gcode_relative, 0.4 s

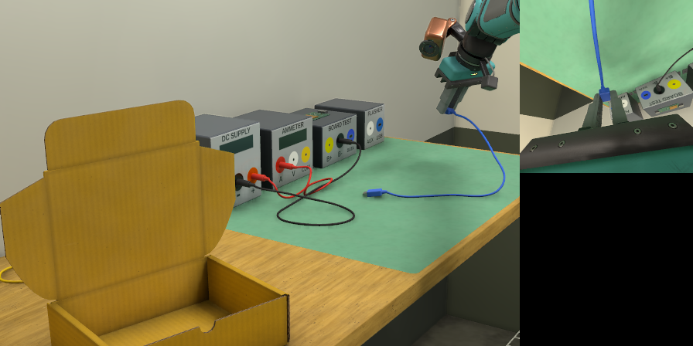R 593 -483 981, 50 -13 -86, 24 97 0, 16. Base. Camera -362 971 1340, 70 -66 -28, -69 -72 -2

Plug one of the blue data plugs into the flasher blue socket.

G91 G1 X96.5 Y-40.1 Z-35.5 A-0.3 B0.1 C16.0 S8.3
